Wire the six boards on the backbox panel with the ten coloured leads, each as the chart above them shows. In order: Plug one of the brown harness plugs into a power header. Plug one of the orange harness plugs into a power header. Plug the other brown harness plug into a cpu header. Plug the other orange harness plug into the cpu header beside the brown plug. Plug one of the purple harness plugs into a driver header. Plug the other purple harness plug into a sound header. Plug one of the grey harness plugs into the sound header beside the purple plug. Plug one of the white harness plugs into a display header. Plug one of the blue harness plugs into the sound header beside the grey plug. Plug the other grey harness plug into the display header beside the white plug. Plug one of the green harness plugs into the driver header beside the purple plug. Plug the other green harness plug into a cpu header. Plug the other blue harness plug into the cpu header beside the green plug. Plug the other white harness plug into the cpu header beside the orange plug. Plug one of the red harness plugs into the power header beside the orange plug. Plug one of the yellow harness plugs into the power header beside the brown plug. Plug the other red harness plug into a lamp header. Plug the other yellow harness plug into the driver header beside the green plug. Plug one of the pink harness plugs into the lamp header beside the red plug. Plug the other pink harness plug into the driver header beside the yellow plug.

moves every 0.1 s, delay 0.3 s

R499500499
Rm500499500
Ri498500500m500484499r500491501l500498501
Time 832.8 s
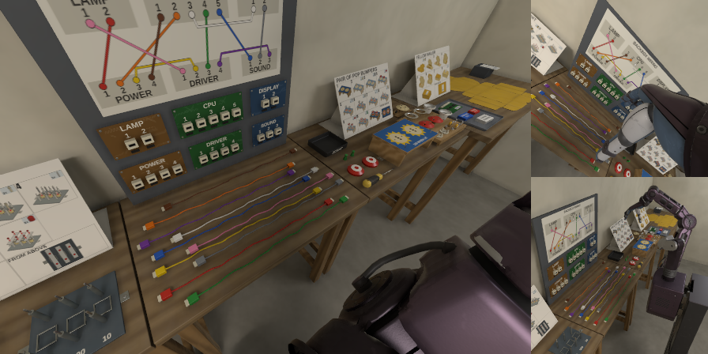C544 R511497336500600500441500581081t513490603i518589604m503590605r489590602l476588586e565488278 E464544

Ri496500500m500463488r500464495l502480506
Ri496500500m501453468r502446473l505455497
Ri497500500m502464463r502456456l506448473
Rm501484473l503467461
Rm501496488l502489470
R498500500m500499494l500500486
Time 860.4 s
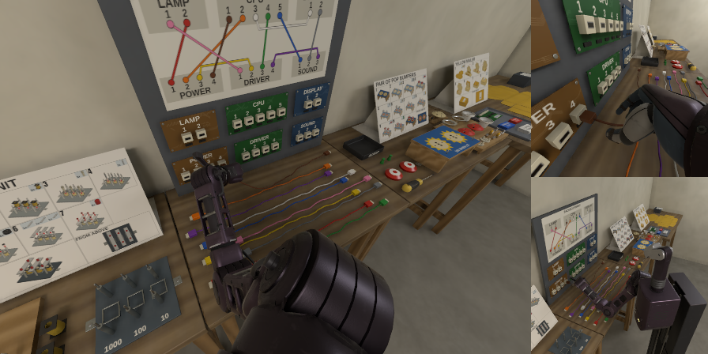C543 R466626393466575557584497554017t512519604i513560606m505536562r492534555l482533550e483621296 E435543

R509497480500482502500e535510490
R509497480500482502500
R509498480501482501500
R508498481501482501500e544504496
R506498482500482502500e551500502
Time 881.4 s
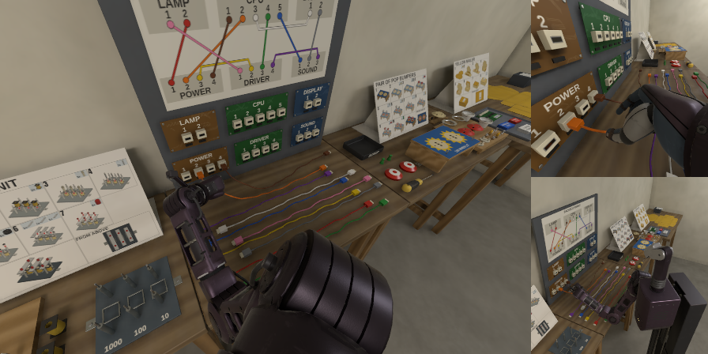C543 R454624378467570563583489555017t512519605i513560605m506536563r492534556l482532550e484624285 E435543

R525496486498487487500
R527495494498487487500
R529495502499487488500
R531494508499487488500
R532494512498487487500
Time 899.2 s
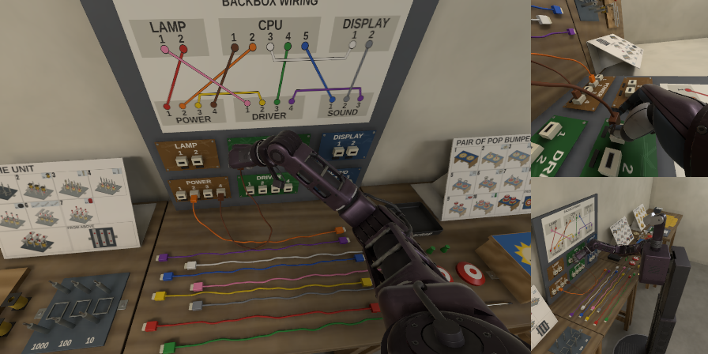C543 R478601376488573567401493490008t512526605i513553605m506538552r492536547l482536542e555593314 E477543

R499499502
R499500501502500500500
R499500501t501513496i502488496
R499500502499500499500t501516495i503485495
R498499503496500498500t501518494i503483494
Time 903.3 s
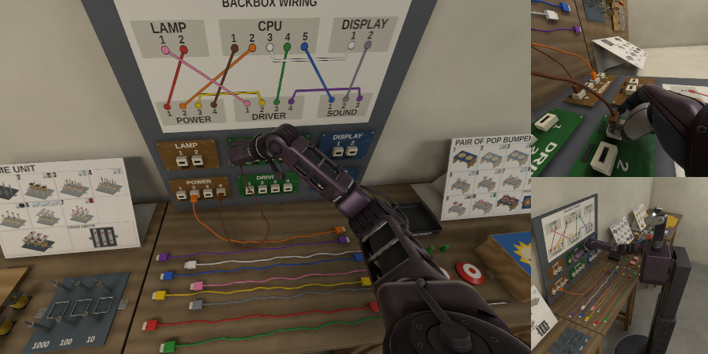C543 R478601381488570570401497486006t512527604i514552605m506538552r492536547l482536542e554592316 E477543

R498496506489500498500
R498499505498500500500
R498502504508500501500
R499504503512500501500
R498505504512500500500
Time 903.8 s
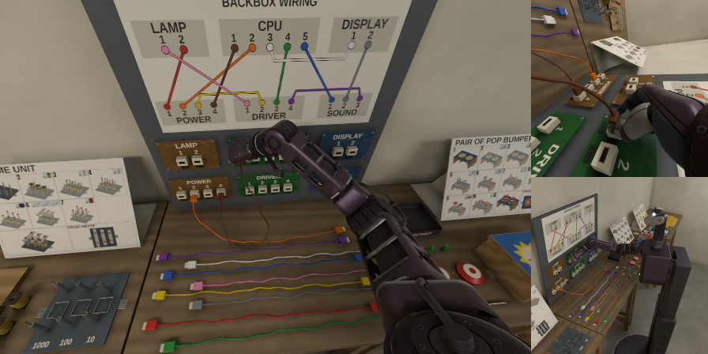C543 R478600381490578562401497487006t513526604i514552605m506538552r492536547l482536542e552589319 E477543

R498502505503500500500
R498500506494500499500
R498499507494500499500
R498500506497500499500
hold
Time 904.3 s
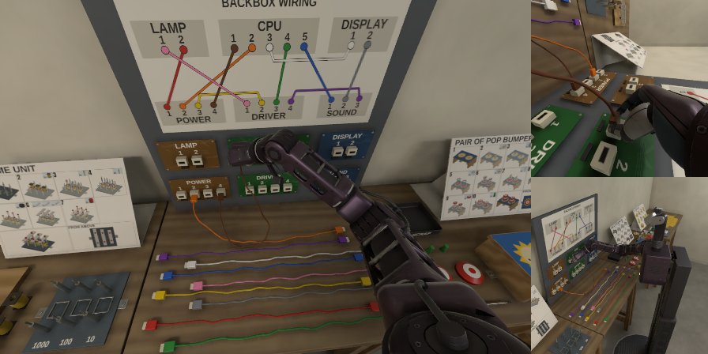C543 R478600381489570570401498486006t512527604i514552605m506538552r492536547l482536542e553591318 E477543

hold
R499500502t501529486i504472485
R499500499t500511497i501490497
R499500499t500499500i500501500
Rt500497500i500503500
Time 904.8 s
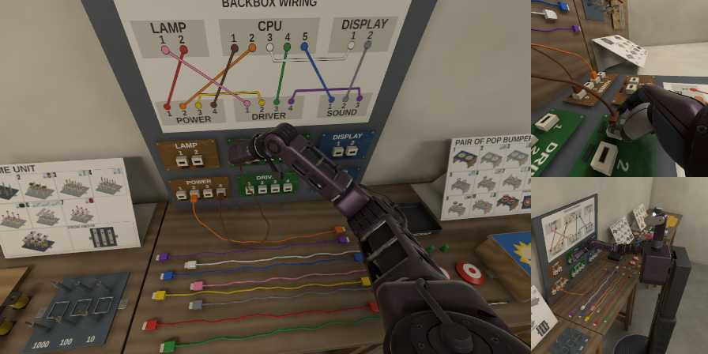C543 R478600381489574567401498486006t512526604i514552605m506538552r492536547l482536542e553590318 E477543

R500497497t500496500i500505500
R500493495t500492500i499507500m500499504r500500501l500500502
R500486492t500494500m500499505r500498505l500499503
R500482489t501497500i499502500m500498507r500499504l501498505
R500482488m499499506l501497504
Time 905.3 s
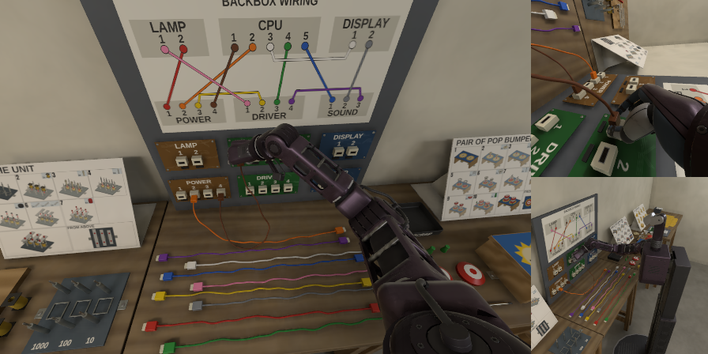C543 R478600379490574567401498487013t512522604i514557605m506538552r492536547l482536542e554590317 E477543

R500485490t500501500m499500505r500500502l501498504
R500491494
Rr500500502
Rr500500502l500500501
hold
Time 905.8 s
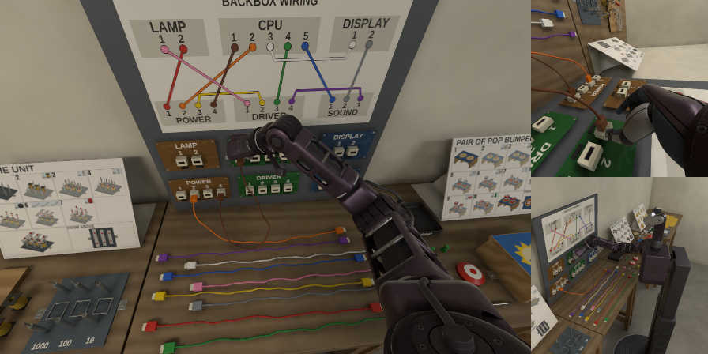C543 R478592375489573567401498486017t513518604i513560605m505536561r492534552l482533548e555587318 E477543

Rr500500502
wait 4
R498500498
hold
hold
hold
R499498491
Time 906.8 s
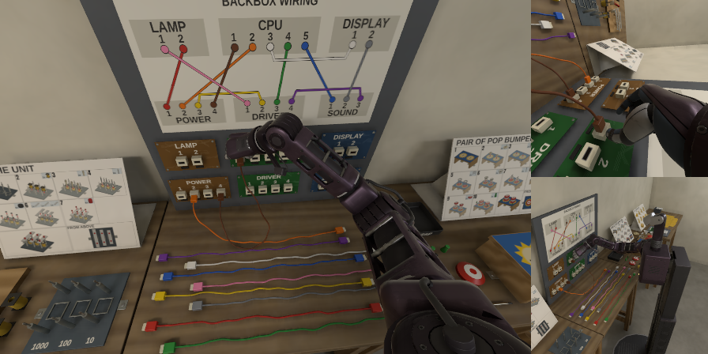C543 R478592374490574567401498486017t512519604i513560605m505537562r492534555l482533550e555587318 E477543

R497498481
R495497466
R494495454e512498496
R494495448e517488499
R492495447e515482503
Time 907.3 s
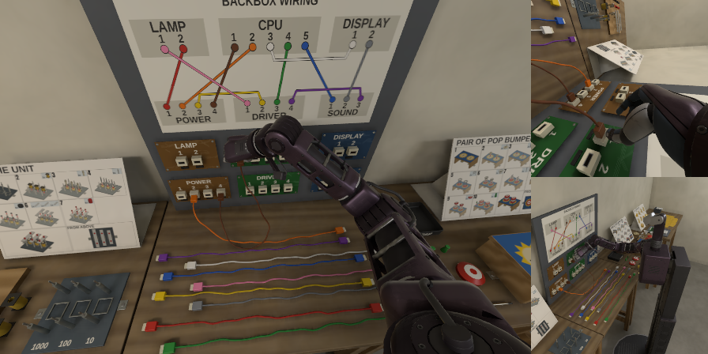C543 R477591364490573567401498487017t512519604i513560605m505537562r492534555l482533550e556589316 E477543

R485498452e502482508
R476500459e488483513
R463503469e471484517
R453505478e459484519
R448506483e452484517
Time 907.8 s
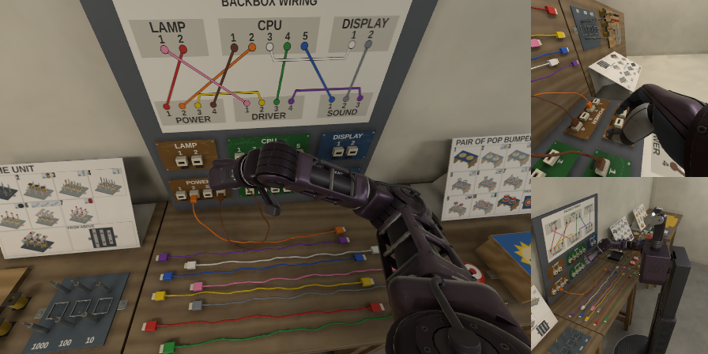C543 R470589342490573567401498487017t512519604i513560605m505537562r492534555l482533550e558581320 E477543

R448506484e451481514
R449505485e452480510
R452505485e454481506
R463504488e464485502
R476502492e478493500
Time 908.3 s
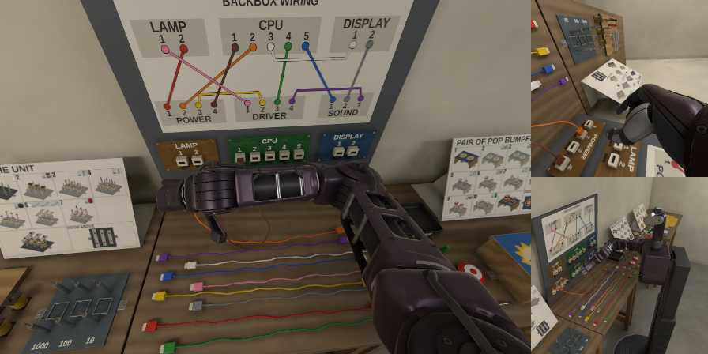C543 R445593332490573567401499487017t512519604i513560605m505537562r492534555l482533550e534572328 E477543

R489501495
R497500497
hold
hold
B500500501
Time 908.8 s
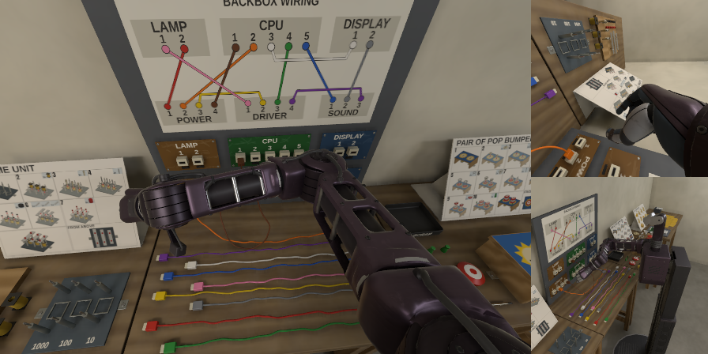C543 R433594329490574567401498487017t512519604i513560605m505537562r492534555l482533550e522568328 E477543

B496498510
B490495526
B484492544
B480490556
B477488563
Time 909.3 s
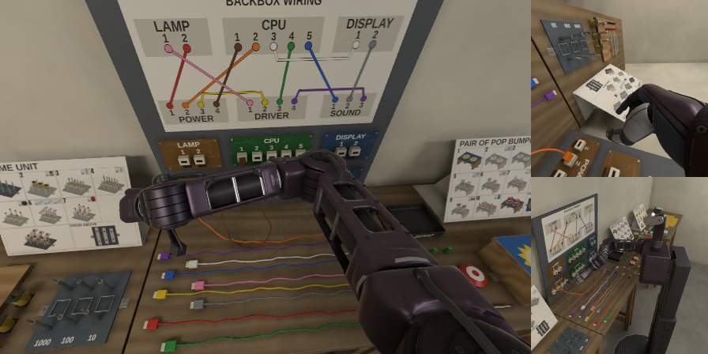C543 R434594329490574567401498486017t512519604i513560605m505537562r492534555l482533550e523568327 E477543

B477488562
B480490554
B485493541
B492496524
hold
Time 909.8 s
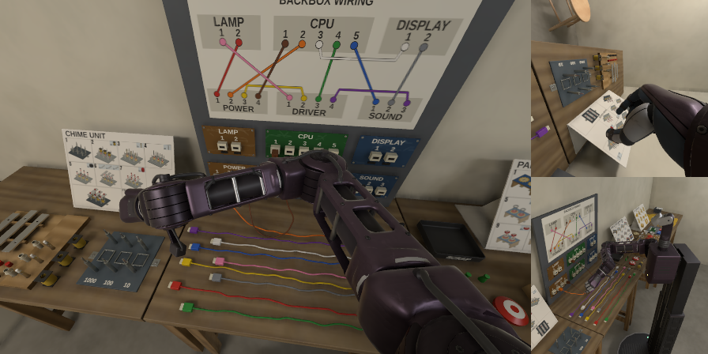C543 R433594329489573567401498486017t512519604i513560605m505537562r492534555l482533550e522568329 E477543

hold
hold
hold
R500499498
hold
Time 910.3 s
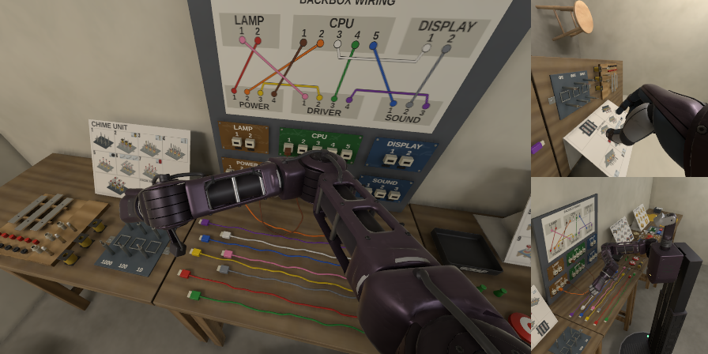C543 R433594329490574567401498486017t512519604i513560605m505537562r492534555l482533550e523568328 E477543

hold
hold
R507502500500503500500e506495502
R517504501499506501500e513490503
R531508504499510501500e522484504
R542511506499513501500e530481504
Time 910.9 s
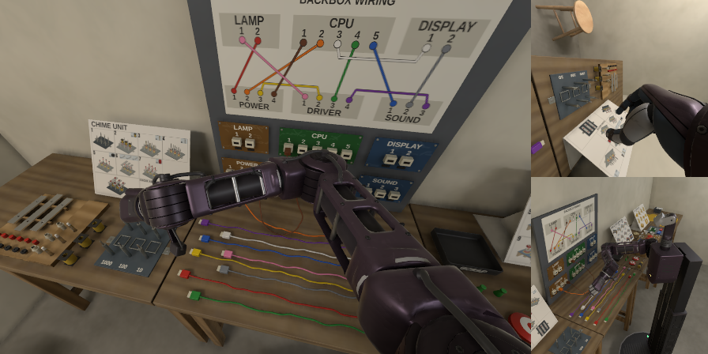C543 R435594329491574567401498488017t512519604i513560605m505537562r492534555l482533550e524567328 E477543

R548513507498515502500e533480502
R550513508498517502500e532481500
R550513508498517501500e533480499
R550513508498517501500e532482497
R550513508497517501500e535492494
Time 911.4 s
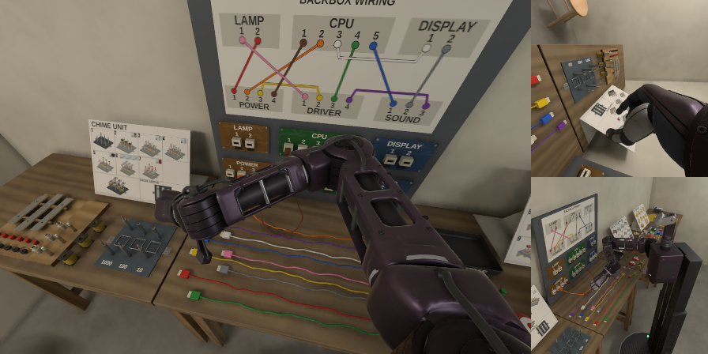C543 R454600332502575566401495509017t512519604i513560605m505537562r492534555l482533550e539558330 E477543

R550514508497517501500e537503491
R550514508498517501500e535499490
R550514508498517501500e532492489
R550513508498517502500e533493487
R550513508498517502500e537500482
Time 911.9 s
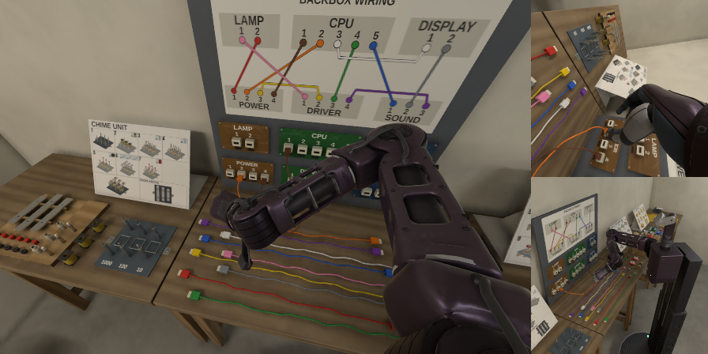C543 R482607337519578559408493539017t512519604i513560605m505537562r492534555l482533550e557554326 E477543

R550514508498516501500e537505479
R551514509498516501500
R551513509498517501500
R551513509498517501500
R551513509499517501500
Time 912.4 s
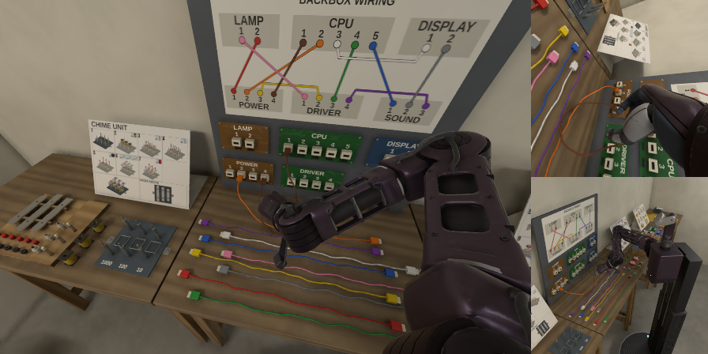C543 R510615342533581548425492566017t512519604i513560605m505537562r492534555l482533550e577554315 E477543

R550514509498517502500
R550514509498516502500
R550513509498516501500
R551513509498517501500
R551513510498517501500
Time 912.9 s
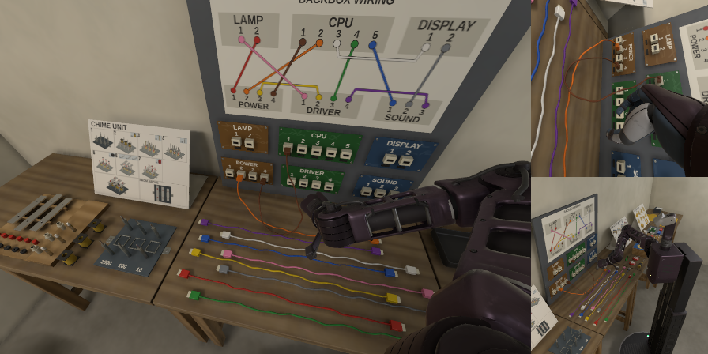C543 R538622347543584532449493586017t512519604i513560605m505537562r492534555l482533550e593557300 E477543

R551514509498516501500
R550515508499516502500
R547519504499515502500
R544524500499514501500
R542528496498512501500
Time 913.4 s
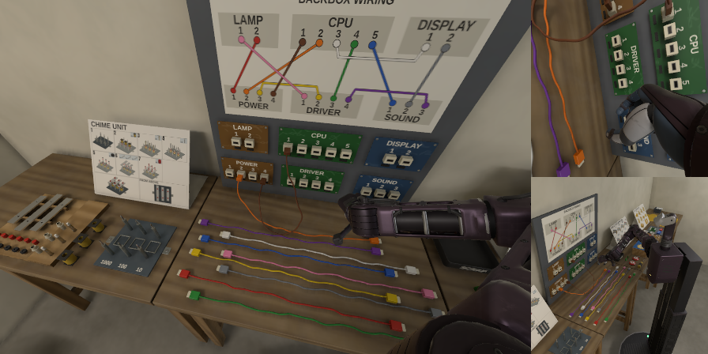C543 R566630351548587515478495597017t512519604i513560605m505537562r492534555l482533550e599557289 E477543

R537529494499510501500
R528523494499508500500
R517515496500505500500
R507507498500503500500
hold
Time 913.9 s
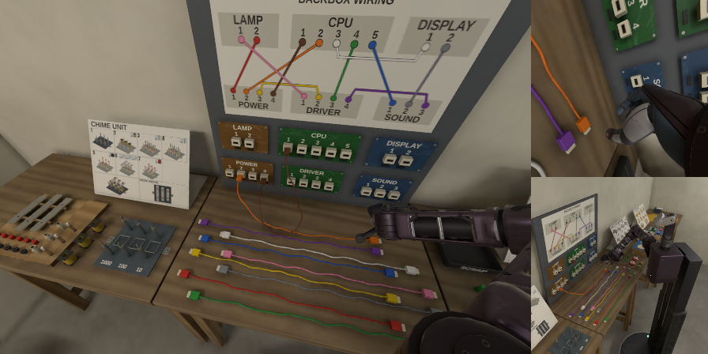C543 R590645349547588501502498600017t512519604i513560605m505537562r492534555l482533550e600558288 E477543

R499499500
R499499500
hold
hold
hold
hold
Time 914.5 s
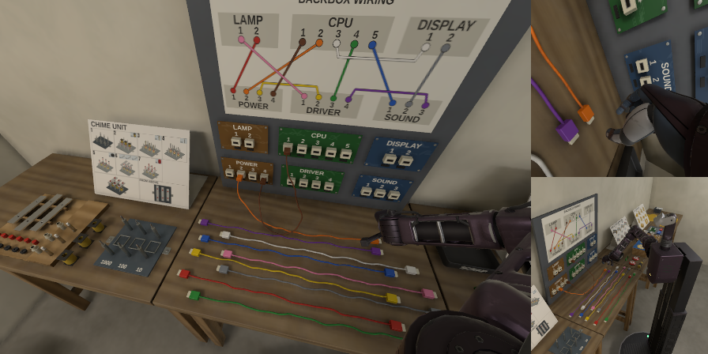C543 R592647349547588500504498600017t512519604i513560605m505537562r492534555l482533550e599559289 E477543

R499499501
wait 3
R496504500500500497500
R493509500500501493500
R490513502500503488500
R488517502500504485500
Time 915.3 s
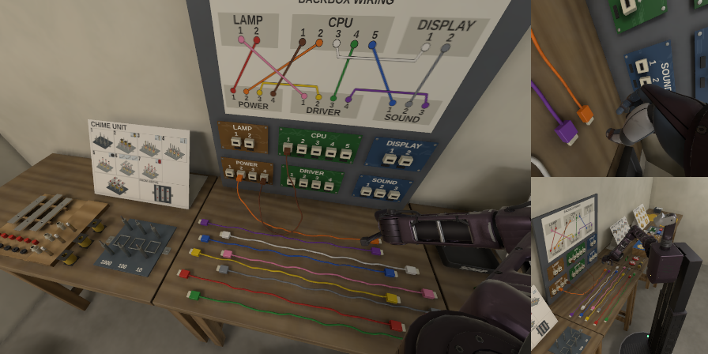C543 R592647349548588500505498600017t512519604i513560605m505537562r492534555l482533550e599559290 E477543

R488519502500504485500e473522529
R489518502501503487500
R493517500501502491500
R496514500
R499511499500500499500
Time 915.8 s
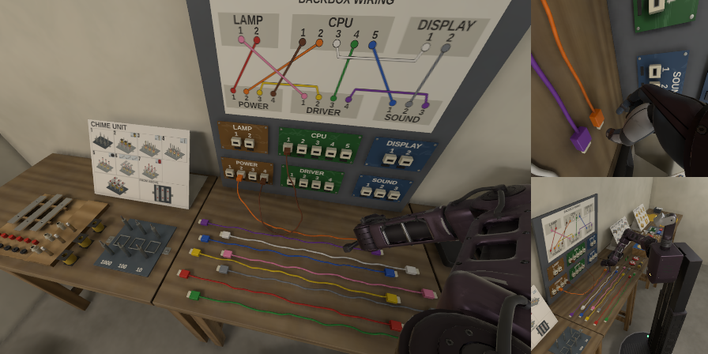C543 R588656350566575497509496599017t512519604i513560605m505537562r492534555l482533550e587569304 E477543

R499507499
R499504499
hold
hold
Rt502504500i500496500
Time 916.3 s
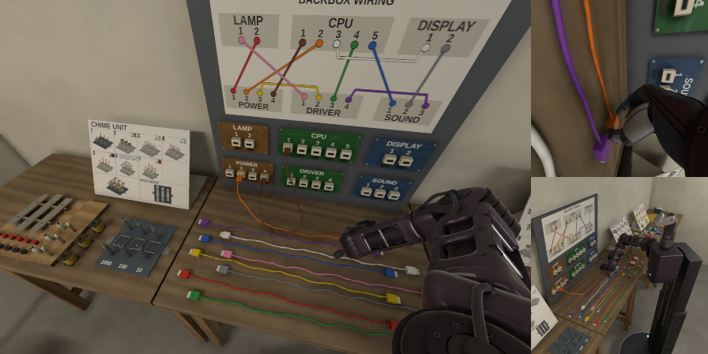C543 R587662351570571497510495599017t512519604i513560605m505537562r492534555l482533550e582573307 E477543

hold
Rt502504500
Rt501504500i499497500
Ri500497500
Rt501503500i500496500
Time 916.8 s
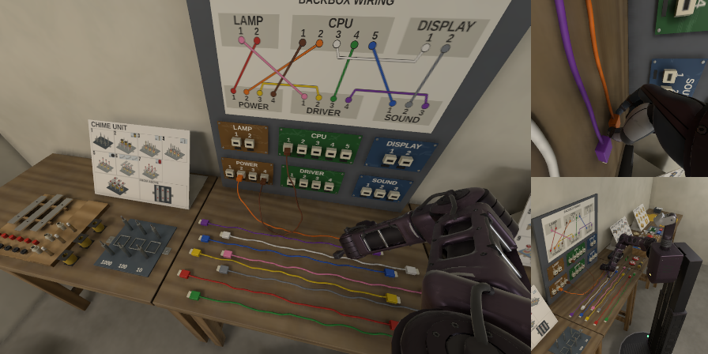C543 R587662350570571496510495599012t512522604i513557605m505537562r492534555l482533550e582573307 E477543

Rt501504500i500496500
Rt501503499i500497499
Rt502510497i501491497m500500498r500500498l500501499
Rt502515495i502486495m500500497l501500498
Rt501509498i501492498r500500497
Rt501506499i501494499m500500497l501500498
Rr500500498l500500498
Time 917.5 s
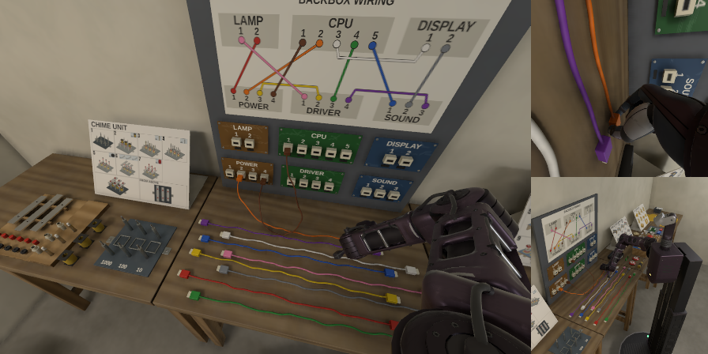C543 R587662350570571497510495599007t512525604i513554605m505537561r492534555l482533549e582573307 E477543

Ri501494498m500500497r500500498l500500498
Rr500500498l500500498
hold
Rm500500498r499500498l500501498
hold
R500499499
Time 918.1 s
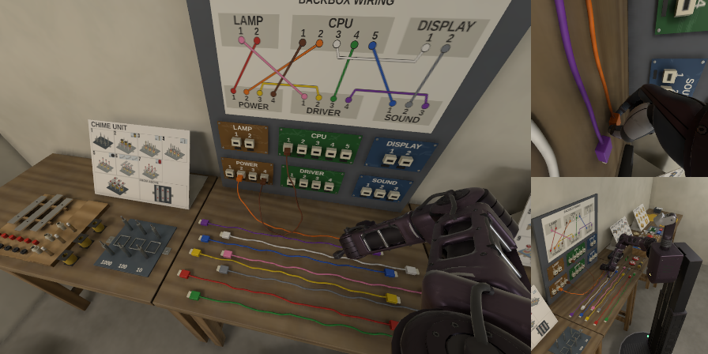C543 R587662350570571497510495599008t512525604i513554605m505537555r492534550l482533545e582573307 E477543

Rm500501499r500501499l500501499
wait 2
Rt501509497i501492498m500500499r500501499e502503497
Rt501510497i501491498e506507492
Rt501511497i501490498r500501499e508510488
Rt501510497e508510487
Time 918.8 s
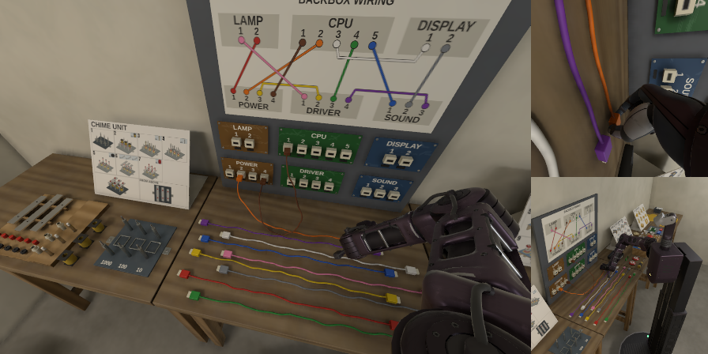C543 R587662350570571497510495599008t512525604i513554605m505538554r492535548l482535543e583573307 E477543

Re507509488
Ri502489496e506511488
Re506512487
Re505511488
Re505511487
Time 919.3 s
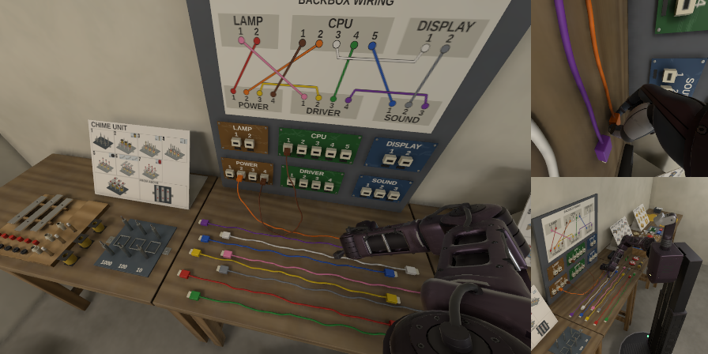C543 R587662350570571496510495599007t512526604i513554605m505538553r492536548l482535543e587579300 E477543

Re504512487
Re503513486
Re502513486
R499500500e502514485
Re501516485
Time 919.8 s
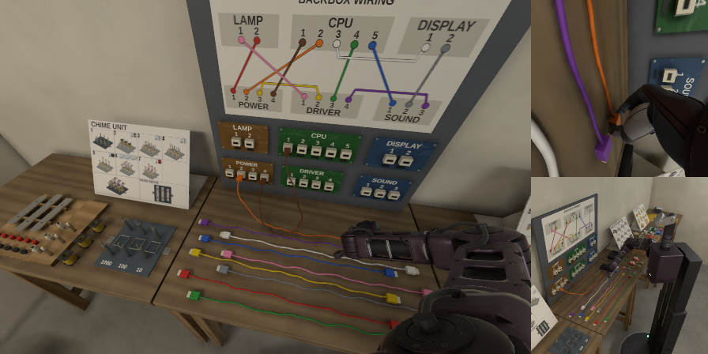C543 R587662350570571496510495599007t512526604i513554605m505538553r492536548l482535543e589584293 E477543

Re499517484
Ri501490497e498518482
Re496520481
Re494521481
R499499500t502512497i502489497e492523480
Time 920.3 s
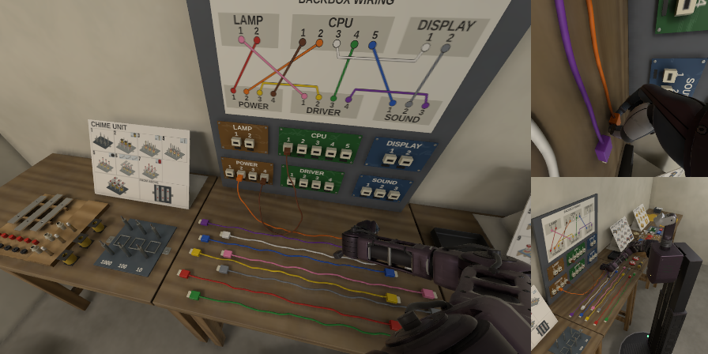C543 R587662350570571496510495599007t512526604i513554605m505538553r492536548l482535543e589593284 E477543

Re489525479
Rt502514496i502486496e485526479
Rt502516494i503483494e481526479
R499500500500500499500t502518493i503481493e478526481
R499499500t503522491i504478491e477524483
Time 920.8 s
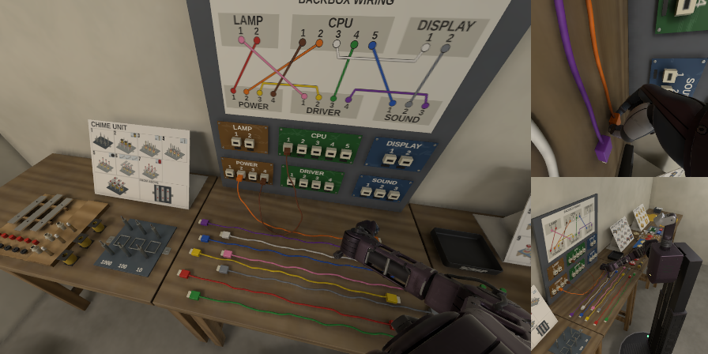C543 R587662351570571496510495599007t512526604i513554605m505538553r492536548l482535543e584605273 E477543

R498494499500497499500t503523491i504477490e487513487
R496486498500494499500t502520492i504479491r500500499l500501499
R489476497500490500500t501513496i502486495m500500499
R480467496500486500500t501509497i502490497
R471464494500484499500t501511497i501489497
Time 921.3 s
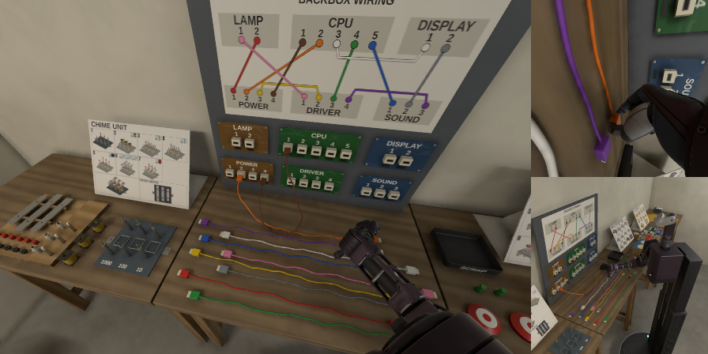C543 R587660350571571498507496600006t512527604i513553605m505538553r492536548l482535543e577614265 E477543

R464467492500483499500t501514496i502486496
R458474491500482499500t502517494i503484494
R454481491500482499500t502519493i503481493m500500501
R451487491499482500500t503521492i504479492e501498504
R449490491499483500500t503523490i504477490e498501507
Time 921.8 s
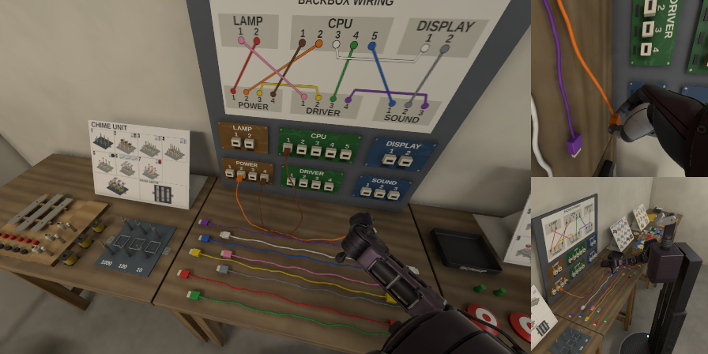C543 R573644348569570518480495598007t512526604i513554605m505538552r492536547l482536542e585608262 E477543

R448492490500483499500e495504508
R448492490500483500500
R449492491499483500500t507522491
R450492491499483500500
R450492491500482500500
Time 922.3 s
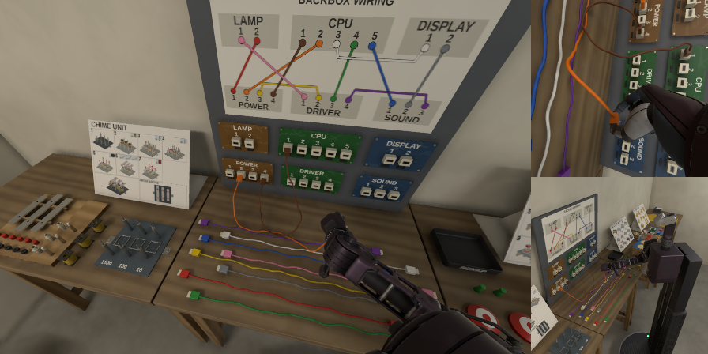C543 R547637344561569539450496586005t509528603i516553605m505538553r492536547l482536542e583609265 E477543

R450492491500482500500
R450492490500483499500
R449492490500483499500t507522491
R449492491499482500500t508520492i501480491
R449492491499482500500t508521491i501478490
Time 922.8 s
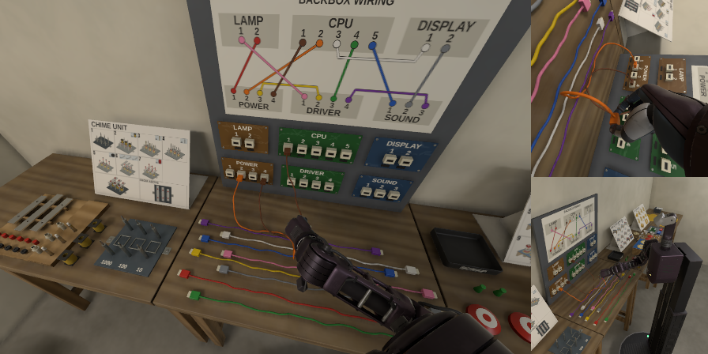C543 R520633339546569556425497566006t510527604i516553605m505538553r492536547l482536542e574615271 E477543

R450492491500483500500t507523491i500477490
R449492491500483500500i498477489
R450492491499483500500i502478490
R451492491499482500500
R450491491500482500500
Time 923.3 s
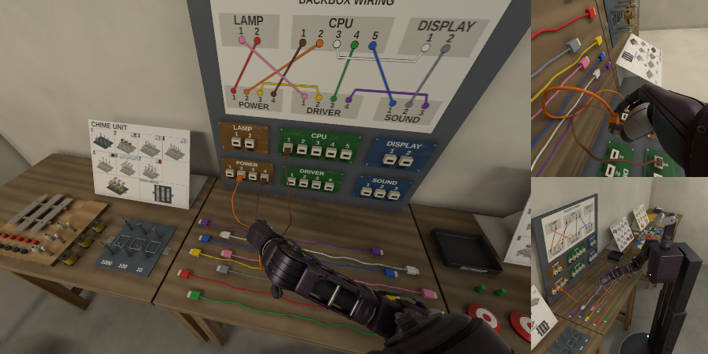C543 R489628334525569568407499536006t516526604i513553605m505538553r492536547l482536542e560620280 E477543

R450491491500482500500e471497522
R452492492499483500500t502523490i498477489e473492525
R455493492499484500500e474491523
R465494494500488500500
R477496496500492500500
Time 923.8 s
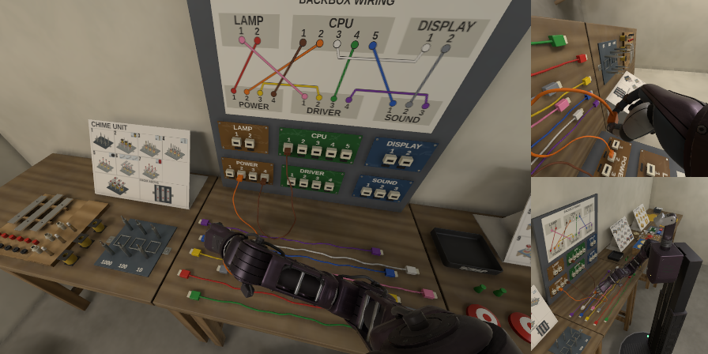C543 R465624330505569572400500507006t515527604i519553605m505538553r492536547l482536542e544619291 E477543

R489497497500496500500t505521492i501480492
R496499498t504514495i500487495m500500499
R499500499t503510497i499490497
Rt501510497
Ri500490497
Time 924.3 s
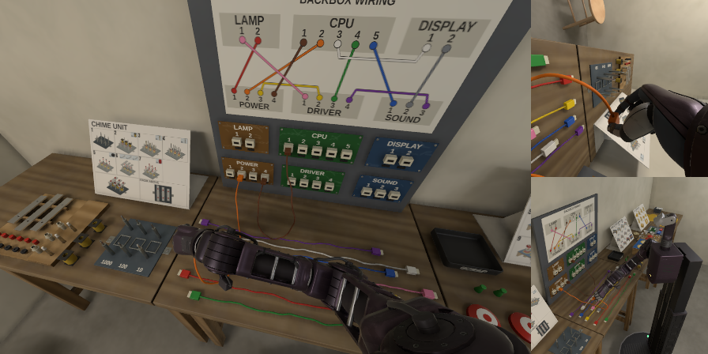C543 R451622328494569572400500491006t515526604i516553605m505538553r492536547l482536542e537617296 E477543

Rt499510497
hold
Re495508488
Re488516474
Re483518467
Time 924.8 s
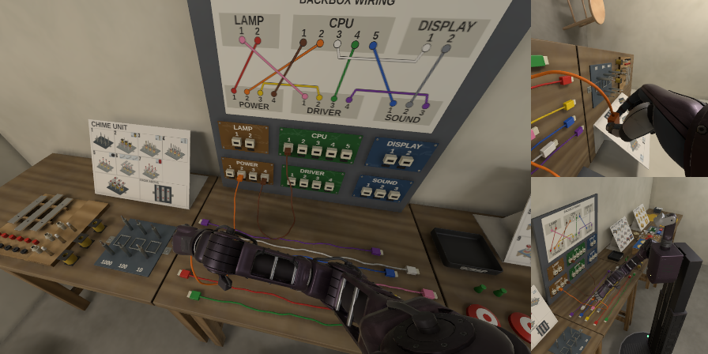C543 R451622328494569572400500491007t516526604i513554605m505538552r492536547l482536542e537617296 E477543

Rt499510497m500500501e481516466
Rt498510497e482513469
hold
hold
hold
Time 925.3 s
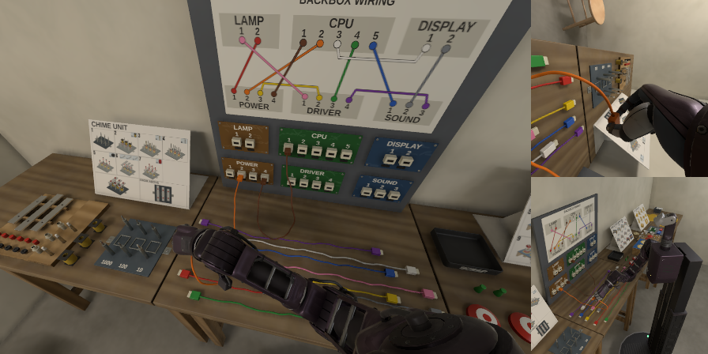C543 R451622328493569572400500491007t515526604i513554605m505538552r492536547l482536542e529625280 E477543

B500500499
B503501491
B509504476
B516507458
B521508445
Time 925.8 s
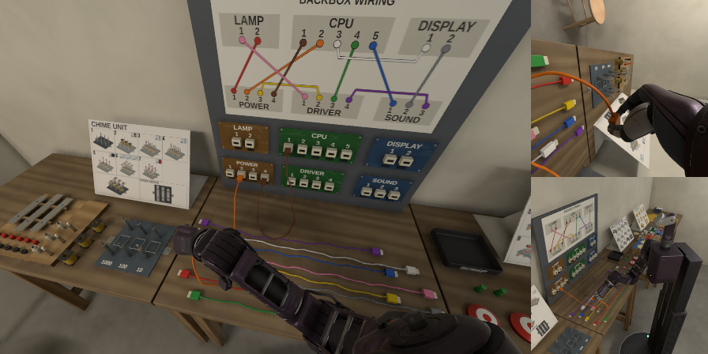C543 R451622328494569572400500491007t514526604i513554605m505537553r492536547l482536542e528626279 E477543

B524509437
B524509437
Rt499509497i502489496 B521508445
B516506457
B509504475
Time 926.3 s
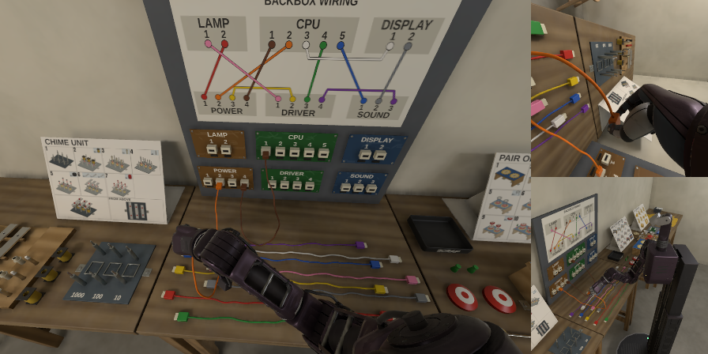C543 R451622328494569572400500491007t514526604i513554605m505537553r492536547l482536542e528626279 E477543

hold
hold
hold
hold
hold
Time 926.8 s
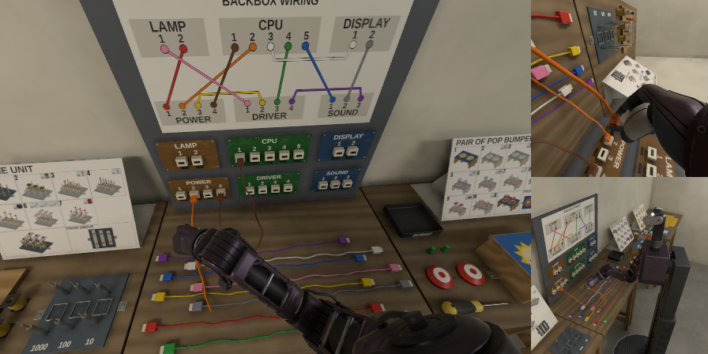C543 R451622328494569572400500491008t512525604i513553605m505538553r492536547l482536542e528625279 E477543

R503498501t502511497i501491497
R509494503e512496511
R520489507499500500500e523492520
R529484510498499501500e530490522
R537481513e541483528
